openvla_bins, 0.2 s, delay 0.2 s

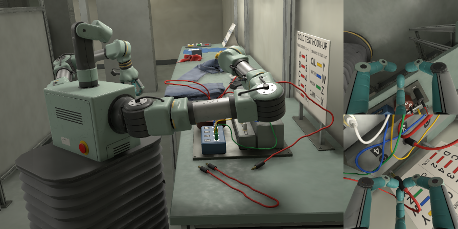R 368 -61 1346, 69 54 49, 58 -81 8, 12, tips 0 -13 131, 13 6 132, -13 6 132. L -178 -92 1735, 21 85 49, 0 -50 87, 22, tips 0 19 133, 17 -9 133, -16 -10 133. Base. Camera 561, -8 -95 -29

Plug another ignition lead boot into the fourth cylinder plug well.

127 134 130 128 128 128 0 128 128 128 128 128 128 128 128 128 128 128 128 128 128 128 41 128 128 128 128 128 128 128 128 128 128 128 128
